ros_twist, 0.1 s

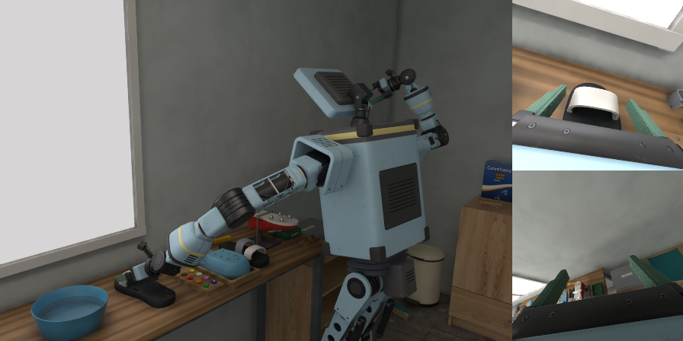R 329 -465 1446, 82 29 -49, 10 -92 -38, 110. L 433 728 861, 89 14 -43, 16 -99 1, 109. Base. Camera -896 1340 1544, 73 -65 -22, -66 -75 1

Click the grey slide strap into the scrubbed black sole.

right_twist: {linear: {x: 0.000, y: 0.000, z: 0.000}, angular: {x: 0.00, y: 0.00, z: 0.00}}
right_gripper: {position: 0.110}
left_twist: {linear: {x: -0.007, y: -0.027, z: 0.098}, angular: {x: 0.00, y: 0.00, z: 0.00}}
left_gripper: {position: 0.109}
cmd_vel: {linear: {x: 0.000, y: 0.000}, angular: {z: 0.00}}
